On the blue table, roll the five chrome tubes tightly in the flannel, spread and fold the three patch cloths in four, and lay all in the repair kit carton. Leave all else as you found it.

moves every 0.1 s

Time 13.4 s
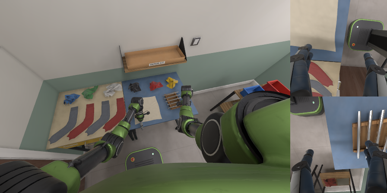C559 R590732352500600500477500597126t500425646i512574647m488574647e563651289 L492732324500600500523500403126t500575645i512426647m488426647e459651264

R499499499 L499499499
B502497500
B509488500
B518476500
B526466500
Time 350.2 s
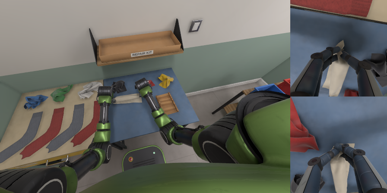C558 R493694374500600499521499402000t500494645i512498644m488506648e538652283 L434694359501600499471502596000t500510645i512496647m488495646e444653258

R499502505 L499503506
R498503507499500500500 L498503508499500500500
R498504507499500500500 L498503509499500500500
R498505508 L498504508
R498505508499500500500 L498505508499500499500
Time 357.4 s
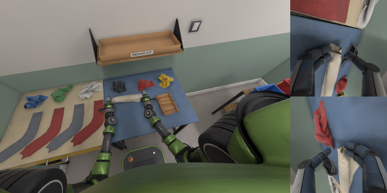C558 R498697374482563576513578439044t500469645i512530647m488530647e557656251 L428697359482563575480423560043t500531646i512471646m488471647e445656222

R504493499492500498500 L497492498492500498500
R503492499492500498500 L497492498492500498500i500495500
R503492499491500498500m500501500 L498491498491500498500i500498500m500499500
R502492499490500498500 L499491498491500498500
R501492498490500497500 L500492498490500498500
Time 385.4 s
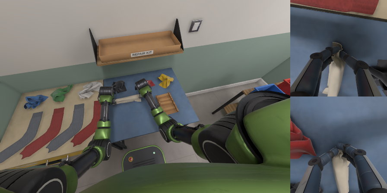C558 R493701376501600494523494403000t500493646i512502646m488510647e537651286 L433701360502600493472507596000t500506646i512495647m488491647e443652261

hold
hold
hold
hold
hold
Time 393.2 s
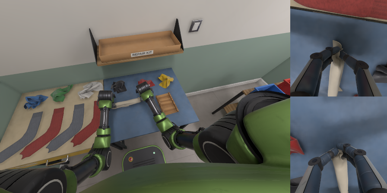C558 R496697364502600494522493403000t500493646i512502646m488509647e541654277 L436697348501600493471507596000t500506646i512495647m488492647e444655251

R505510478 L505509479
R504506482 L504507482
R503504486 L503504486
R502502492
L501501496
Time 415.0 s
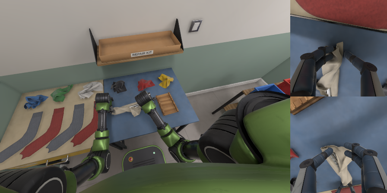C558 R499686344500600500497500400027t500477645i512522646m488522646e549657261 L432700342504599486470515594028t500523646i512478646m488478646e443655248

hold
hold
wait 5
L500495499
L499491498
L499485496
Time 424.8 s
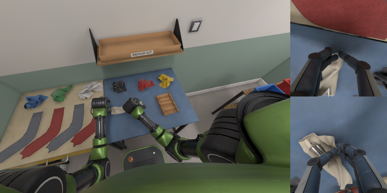C558 R483695336500600498482498402000t500492646i512503647m488504647e544656264 L428696340500600500467500594003t500510645i512491647m488491646e444656239

L504500501
L504500501t500506500m500494500
L504499501
L503500501
Lm500499500
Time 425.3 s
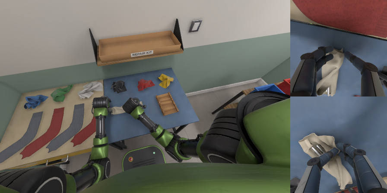C558 R483695335500600498482498402000t500492646i512503647m488504647e544656264 L429696341500600500467500594026t500523645i512479647m488480647e444656240

hold
Li500501500
hold
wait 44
L502499501499499500500
L503500503498499499500
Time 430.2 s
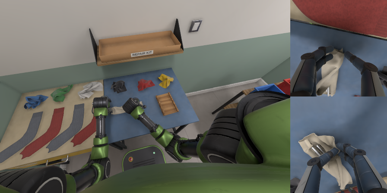C558 R483695335500600498482498402000t500492646i512503647m488504647e544656264 L429696341500600500467500594026t500523645i512479647m488479647e444656240

L505501507497500499500
L506503508495500498500
L507505510493500498500
L507506510492500497500
L505509507493500498500
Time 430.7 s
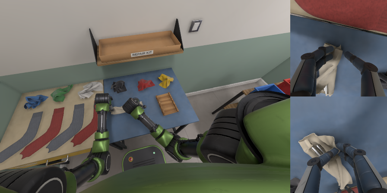C558 R483695336500600498482498402000t500492646i512503647m488504647e544656264 L432698345503600491466509594026t500523645i512479647m488479647e444655248

L503510504
L502509500498500499500
L501507499
hold
hold
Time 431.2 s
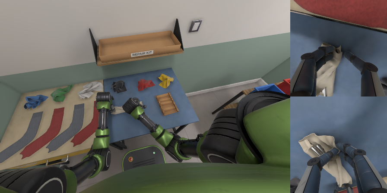C558 R483695335500600498482498402000t500492646i512503647m488504647e545656264 L433701345505599487467514593026t500523645i512479647m488479647e443655251

hold
hold
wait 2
L501500499t500499501i500503500m500502500
L501500497t500496501i500506500m500505500
L502500496t500496500m500505500
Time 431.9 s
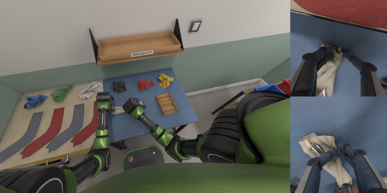C558 R483695335500600498482498402000t500492646i512503647m488504647e545656264 L433702345505599488467513593024t500522646i512482647m488480647e443655250

L502500496t500494500i500506500m500505500
L502500496t500494500i500506500m500505500
L501500496t500495500i500506500m500505500
L501499496t500494500i500506500m500505500
L502499496t500494500i500506500m500505500
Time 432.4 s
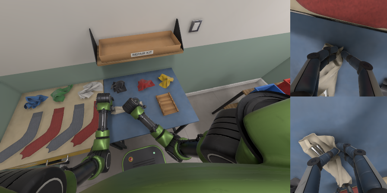C558 R483695335500600498482498402000t500492646i512503647m488504647e544656264 L433702344505599487467513593006t500513646i512491647m488488647e444655249

L502499496t500494500i500506500m500505500
L502499496t500494500i500507500m500506500
Lt500494499i500507499
Lt500493499m500506499
Lt500497499m500507499
Lm500505499
Lt500488494i500510495m500509496
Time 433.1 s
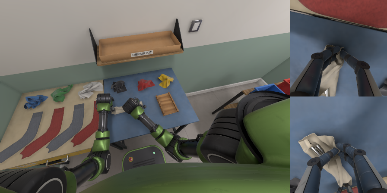C558 R483695335500600498482498402000t500492646i512503647m488504647e544656264 L434701343505599487467513593000t500511647i512496648m488492648e444655248

Lt500480490i500516492m500514493
Lt500474486i500520489m500519490
Li500519490
hold
Lt500477487
R502498499 L500497499
R504497498 L500494499
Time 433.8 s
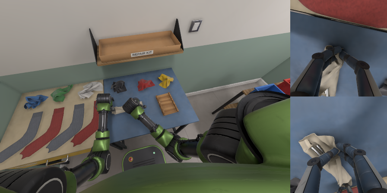C558 R483695335500600498482498402000t500492646i512503647m488504647e545656264 L434701343505599487467513593000t500508646i512498647m488493647e444655248

R506495496 L500490499
R508494494 L500487498
R511493492 L500484497
R513494491 L499483495
R513494491 L499484492
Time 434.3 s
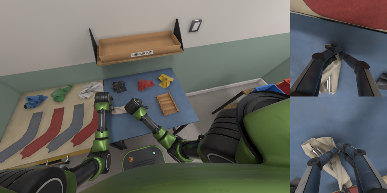C558 R487693333499600498482498402000t500491646i512503647m488504647e547656261 L433696342505599488467513593000t500508646i512498647m488493647e444655248

R512495490 L499486488
R511496490 L500489486
R510497491 L500491485
R508498493 L500493488
R507499494 L499495491
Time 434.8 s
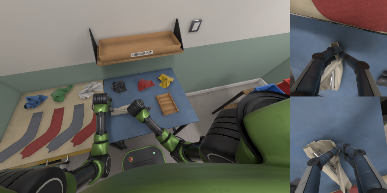C558 R491691330499600498482498402000t500492646i512503647m488504647e551657258 L434691336505599488467513593000t500507646i512499647m488491648e444656244

hold
L498499497
hold
hold
hold
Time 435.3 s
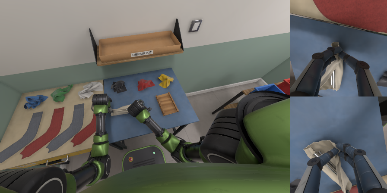C558 R492691329499600498482498402000t500492645i512503647m488504647e552657258 L434691335505599487467514593000t500507646i512499647m488491648e444656243

hold
hold
L500499497
R502500498 L502499494
R502500496 L505499489
R502500495 L506499485
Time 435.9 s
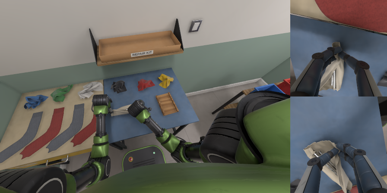C558 R492691329499600498482498402000t500492645i512503647m488504647e552657257 L434691334505599487467513593000t500507646i512499647m488492648e444656241

R502501494 L507499482
R503501493 L507500480
R503502492 L507502478
R504503491 L506504478
R504505491 L505506480
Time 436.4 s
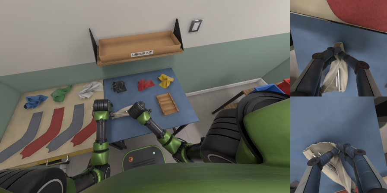C558 R493692326499600498482498402000t500492645i512503647m488504647e554657256 L437691325504599488467513593000t500507645i512499647m488493647e445657233

R505506491 L504507482
R504505493 L504507485
R503504495 L503505489
L502503494
R501501498
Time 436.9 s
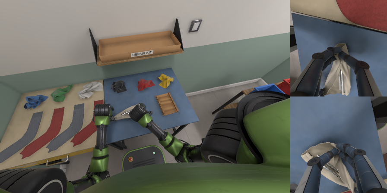C558 R494694324499600498482498402000t500492645i512503647m488504647e556657254 L439694320505599488467513593000t500507645i512499647m488493647e445657227

L500500498
hold
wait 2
L500502497
L500504495
L500506494
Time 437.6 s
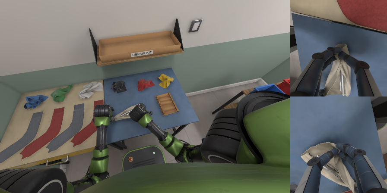C558 R494694323499600498482498402000t500492645i512503647m488504647e557657254 L439695319505599487467513593000t500507645i512499647m488493647e445657226

L500506494
hold
L501502497
hold
hold
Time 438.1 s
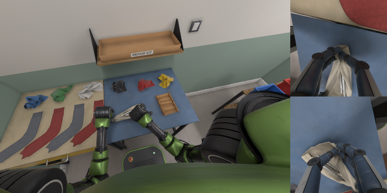C558 R494694323499600498482498402000t500492645i512503647m488504647e557657254 L439697318505599487467513593000t500507645i512499647m488493647e445656224

hold
Lt500478488i500517491m500518491
Lt500487492i500508494m500511494
Lt500503498i500492499m500497498
Lt500515500i500486499m500487499
Lt500517501i500483500m500485500
Lt500515501i500482501m500486500
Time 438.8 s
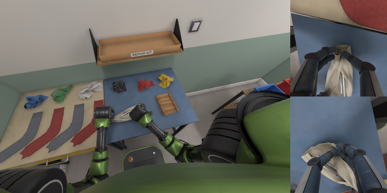C558 R494694323500600498482498402000t500492645i512503647m488504647e557657254 L439697318505599487467513593020t500520645i512485646m488481646e445656224

Lt500506500i500489501m500494500
Lt500501500i500495501
hold
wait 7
L499496499
L499493499
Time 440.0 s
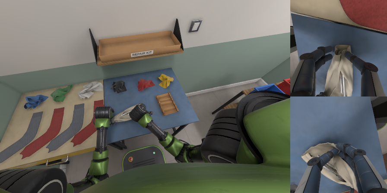C558 R494694323500600498482498402000t500492645i512503647m488504647e557657254 L439697318505599487467513593029t500523645i512478647m488477646e445656224

L498488499
L498484499
L498481499
L498481499
L498484499
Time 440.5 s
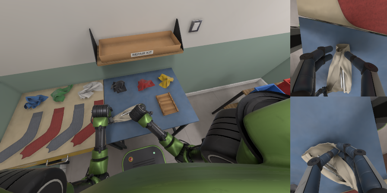C558 R494694323500600498482498402000t500492645i512503647m488504647e557657254 L438690317505599488466513593029t500523645i512478647m488477646e445657225

L499488499
L500492499
L500496499
hold
hold
hold
